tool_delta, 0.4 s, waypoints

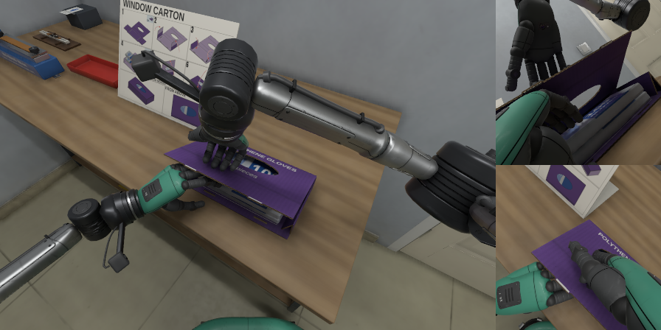R -84 337 251, -36 87 -33, 17 41 90, 0, tips 65 96 80, 23 80 105, 5 83 111, -13 79 106, -32 69 91. L -90 436 274, 68 64 36, -57 77 -29, 56, tips 16 -9 123, 21 -81 125, 4 -81 125, -13 -81 122, -27 -83 109. Base. Head 0 44. Camera 476, 0 78 63, 100 0 0

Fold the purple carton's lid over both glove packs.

R498501517500498500500t500500500i500500500m500502501r500500500l500499500 L426531450484511511503t499502500i501500500m500500500r500500500l500499500 B500500500
